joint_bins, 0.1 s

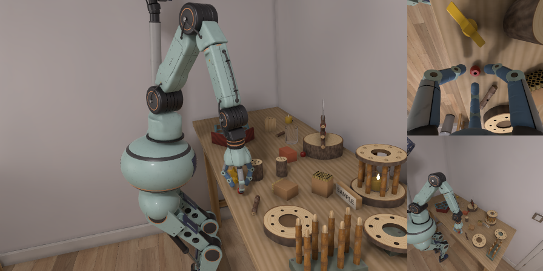R joints 53 28 126 19 22 -40, 211 -317 34, 0 0 -100, 86 -51 0, 40, tips 0 -28 147, 24 14 147, -24 14 146. Torso joints 261. Base. Camera 93 -1233 584, 1 94 -35, 99 -6 -12

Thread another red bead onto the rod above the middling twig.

128 130 128 130 126 126 71 128 128 128 128 128 128 128 128 128 128 128 128 128
